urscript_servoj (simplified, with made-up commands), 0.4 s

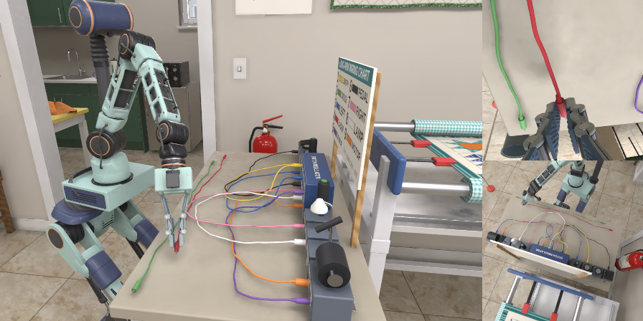R joints -17 23 -43 118 -9 21 47, 488 -257 71, 26 -43 -86, 86 51 0, 11. Torso joints 233. Base. Camera 918 -838 548, -37 86 -35, 92 39 0
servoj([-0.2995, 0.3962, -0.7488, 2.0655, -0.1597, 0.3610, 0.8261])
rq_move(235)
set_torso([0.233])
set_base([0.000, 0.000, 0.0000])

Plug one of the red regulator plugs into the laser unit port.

servoj([0.0591, 0.3747, -0.3367, 1.9427, -0.0488, 0.3359, 0.3139])
rq_move(255)
set_base([0.000, 0.000, -0.0001])
